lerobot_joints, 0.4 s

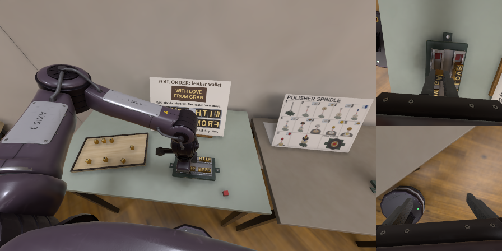R joints 6 15 69 98 1 -114 -48, 223 -641 85, 0 0 -100, -39 -92 0, 110. L joints 95 27 -112 117 -71 -12 94, 394 78 87, 14 2 -99, 99 9 14, 16. Torso joints 796. Base. Head 11 49. Camera 131 13 654, 64 13 -75, 20 -98 0
{"right_j1.pos": 5.8, "right_j2.pos": 15.5, "right_j3.pos": 69.3, "right_j4.pos": 98.0, "right_j5.pos": 1.0, "right_j6.pos": -114.4, "right_j7.pos": -48.2, "right_grip.pos": 100, "left_j1.pos": 95.2, "left_j2.pos": 26.9, "left_j3.pos": -111.5, "left_j4.pos": 116.6, "left_j5.pos": -71.4, "left_j6.pos": -12.5, "left_j7.pos": 93.5, "left_grip.pos": 14, "t1.pos": 796.2, "forward.pos": 0.0, "left.pos": 0.0, "turn_left.pos": 0.0, "pan.pos": 11.4, "tilt.pos": 48.7}

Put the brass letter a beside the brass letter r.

{"right_j1.pos": 5.8, "right_j2.pos": 15.5, "right_j3.pos": 69.3, "right_j4.pos": 98.0, "right_j5.pos": 1.0, "right_j6.pos": -114.4, "right_j7.pos": -48.2, "right_grip.pos": 100, "left_j1.pos": 93.5, "left_j2.pos": 26.5, "left_j3.pos": -112.6, "left_j4.pos": 115.3, "left_j5.pos": -70.1, "left_j6.pos": -14.2, "left_j7.pos": 92.6, "left_grip.pos": 0, "t1.pos": 796.2, "forward.pos": 0.0, "left.pos": 0.0, "turn_left.pos": 0.0, "pan.pos": 11.2, "tilt.pos": 48.7}
